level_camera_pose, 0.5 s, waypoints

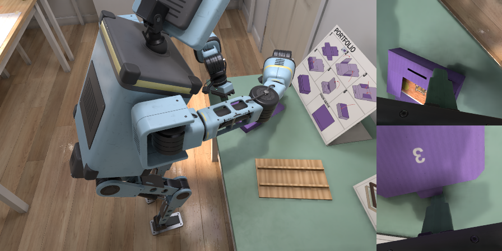R 356 904 899, 10 99 6, -57 1 82, 0. L 119 874 785, 27 88 -39, -50 47 73, 0. Base. Camera 918, -5 78 62, 100 6 0
R589726475510599506443501582000 L530718446527588461450547573000 B500500500

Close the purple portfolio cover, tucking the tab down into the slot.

R589725474509599505443501582000 L530721447527589462449546572000
